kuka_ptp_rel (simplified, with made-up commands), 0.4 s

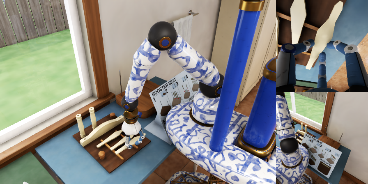R joints -61 39 -14 127 29 18 -146, 297 265 67, 0 -1 -100, -98 21 0, 31, tips 0 -29 147, 17 11 145, -17 11 145. Torso joints 576. Base. Camera -248 779 867, 58 -60 -55, -73 -68 -3

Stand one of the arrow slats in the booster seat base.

PTP_REL {A1 -8.52, A2 -6.82, A3 -11.07, A4 2.55, A5 4.95, A6 -2.48, A7 19.72}
GRIP(15.7)
SET_index({index_x 1.2, index_y 0.3, index_z 0.5})
SET_middle({middle_x -1.2, middle_y -0.4, middle_z -0.1})
